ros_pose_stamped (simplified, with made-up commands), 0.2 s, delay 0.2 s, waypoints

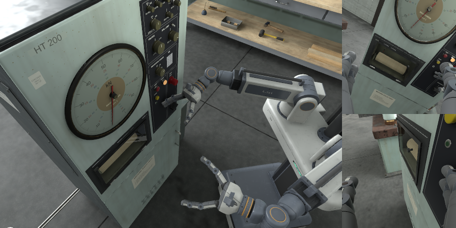R 653 -190 1086, 77 52 -37, 54 -84 -4, 126, tips 0 -75 146, 12 74 147, -12 74 147. L 653 194 1201, 78 -62 -7, -53 -73 43, 126, tips 0 75 145, 12 -74 147, -12 -74 147. Camera 777 457 1906, -10 -61 -79, -99 15 0
right_pose: {position: {x: 0.6533, y: -0.1900, z: 1.0859}, orientation: {x: -0.796, y: -0.223, z: -0.535, w: 0.176}}
right_gripper: {position: 0.1261}
right_thumb: {thumb_x: 0.0000, thumb_y: -0.0749, thumb_z: 0.1456}
right_index: {index_x: 0.0115, index_y: 0.0736, index_z: 0.1467}
right_middle: {middle_x: -0.0115, middle_y: 0.0736, middle_z: 0.1467}
left_pose: {position: {x: 0.6535, y: 0.1940, z: 1.2011}, orientation: {x: 0.728, y: -0.079, z: 0.578, w: 0.361}}
left_gripper: {position: 0.1261}
left_thumb: {thumb_x: 0.0000, thumb_y: 0.0752, thumb_z: 0.1454}
left_index: {index_x: 0.0115, index_y: -0.0741, index_z: 0.1465}
left_middle: {middle_x: -0.0115, middle_y: -0.0741, middle_z: 0.1465}

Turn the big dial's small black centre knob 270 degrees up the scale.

right_pose: {position: {x: 0.6534, y: -0.1901, z: 1.0852}, orientation: {x: -0.796, y: -0.223, z: -0.534, w: 0.176}}
left_pose: {position: {x: 0.6535, y: 0.1940, z: 1.2361}, orientation: {x: 0.727, y: -0.079, z: 0.579, w: 0.361}}
